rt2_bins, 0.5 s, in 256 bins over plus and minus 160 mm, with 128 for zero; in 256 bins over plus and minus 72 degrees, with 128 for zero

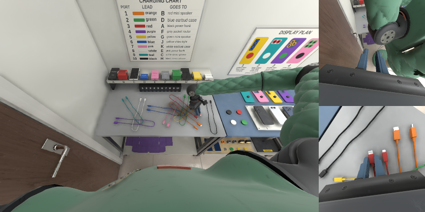R 529 -384 818, -36 -30 -88, -65 76 0, 15. L -60 352 1476, 64 -25 -73, -49 -86 -13, 20. Base. Head -9 54. Camera 129 -15 1549, 57 -9 -82, -16 -99 0

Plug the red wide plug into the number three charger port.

0 161 177 210 130 125 90 255 128 128 128 128 128 128 208 128 128 128 128 128
